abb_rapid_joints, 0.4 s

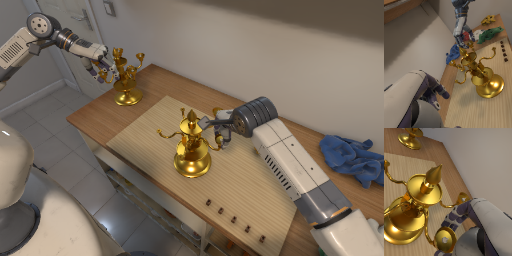R joints 104 51 -86 111 95 -63 20, 517 -114 1100, -3 5 -100, 71 70 1, 36, tips 15 20 124, 24 70 125, 7 71 125, -10 43 56, -22 42 51. L joints 102 82 -72 105 131 -72 -33, 453 302 1194, 13 -27 -95, -43 85 -30, 33, tips 15 -14 125, 15 -80 126, 6 -44 74, -10 -40 65, -21 -39 60. Torso joints 674. Base. Camera 131 -288 1603, 54 40 -74, 59 -81 -1
T_ROB_R: MoveAbsJ [104.0,50.7,-86.4,111.1,94.7,-63.2,19.5], vmax, fine, tool0;
T_ROB_R: g_MoveTo 36.0;
T_ROB_R: Set_thumb [15.1,19.6,124.3];
T_ROB_R: Set_index [23.6,70.2,125.3];
T_ROB_R: Set_middle [6.5,71.0,125.3];
T_ROB_R: Set_ring [-10.1,43.3,55.7];
T_ROB_R: Set_little [-21.8,41.6,50.7];
T_ROB_L: MoveAbsJ [102.2,81.5,-72.2,105.4,131.0,-72.5,-33.2], vmax, fine, tool0;
T_ROB_L: g_MoveTo 33.0;
T_ROB_L: Set_thumb [14.8,-13.8,124.7];
T_ROB_L: Set_index [14.6,-79.9,125.6];
T_ROB_L: Set_middle [6.5,-43.6,73.8];
T_ROB_L: Set_ring [-9.5,-40.1,65.5];
T_ROB_L: Set_little [-21.3,-39.1,59.6];
Set_torso [674.0];
Set_base [0.0,0.0,0.0];

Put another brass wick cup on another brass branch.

T_ROB_R: MoveAbsJ [103.4,50.1,-86.5,110.0,95.3,-63.5,19.0], vmax, fine, tool0;
T_ROB_R: g_MoveTo 21.2;
T_ROB_R: Set_thumb [16.0,32.0,122.2];
T_ROB_R: Set_index [22.8,64.8,124.1];
T_ROB_R: Set_middle [6.4,64.6,123.3];
T_ROB_R: Set_ring [-10.0,43.0,55.7];
T_ROB_R: Set_little [-21.0,40.7,51.4];
T_ROB_L: Set_thumb [14.7,-13.2,124.7];
T_ROB_L: Set_index [14.6,-80.3,125.6];
T_ROB_L: Set_middle [6.5,-43.2,73.3];
T_ROB_L: Set_ring [-9.5,-40.0,65.2];
T_ROB_L: Set_little [-20.9,-39.1,59.0];
Set_base [0.0,0.1,0.0];
